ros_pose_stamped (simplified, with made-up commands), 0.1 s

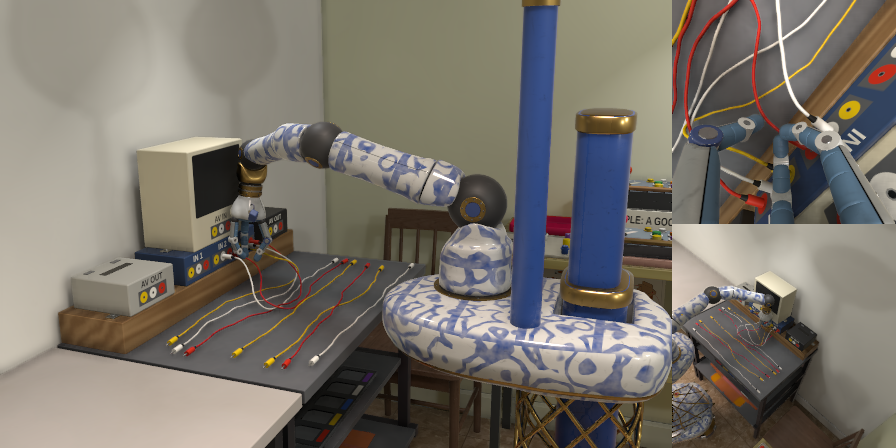R 675 -157 98, 10 11 -99, 99 12 11, 16, tips 0 -34 147, 7 -1 144, -7 0 145. Base. Camera -211 1329 608, 38 -89 -25, -92 -39 -2
pose: {position: {x: 0.6754, y: -0.1573, z: 0.0978}, orientation: {x: -0.660, y: -0.748, z: -0.075, w: 0.002}}
gripper: {position: 0.0159}
thumb: {thumb_x: 0.0000, thumb_y: -0.0342, thumb_z: 0.1468}
index: {index_x: 0.0066, index_y: -0.0008, index_z: 0.1442}
middle: {middle_x: -0.0070, middle_y: -0.0004, middle_z: 0.1447}
base: {forward: 0.0000, left: 0.0000, turn_left: 0.000}

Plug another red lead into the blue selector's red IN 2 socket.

pose: {position: {x: 0.6775, y: -0.1547, z: 0.1005}, orientation: {x: -0.674, y: -0.734, z: -0.080, w: -0.017}}
gripper: {position: 0.0127}
thumb: {thumb_x: 0.0000, thumb_y: -0.0340, thumb_z: 0.1462}
index: {index_x: -0.0037, index_y: -0.0007, index_z: 0.1391}
middle: {middle_x: 0.0046, middle_y: -0.0014, middle_z: 0.1389}
base: {forward: 0.0000, left: -0.0002, turn_left: 0.000}
